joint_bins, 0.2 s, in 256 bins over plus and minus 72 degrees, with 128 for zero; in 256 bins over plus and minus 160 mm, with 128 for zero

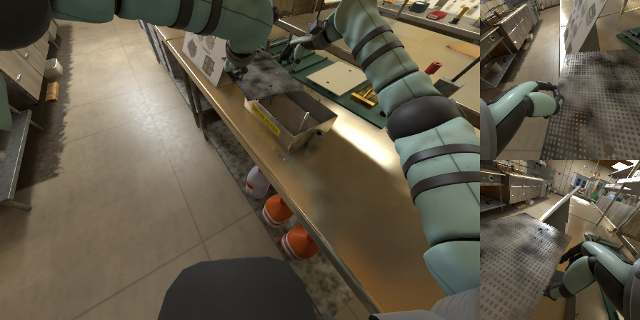R joints 87 45 -36 50 109 -84 33, 715 -193 1017, -11 40 -91, 96 28 0, 33, tips 13 8 104, 12 71 106, 5 37 62. L joints 137 23 -118 69 128 -71 150, 627 -56 1023, 19 -44 -88, -60 -76 26, 0, tips 28 -66 79, 24 -93 102, 5 -34 54. Torso joints 180. Base. Camera 179 -10 1285, 56 -4 -83, -7 -100 1

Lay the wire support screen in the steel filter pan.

127 129 128 130 128 128 129 102 128 128 128 128 128 127 128 128 128 129 128 128 128 128 128 129 0 128 128 128 128 128 128 128 128 128 128 128 128 128
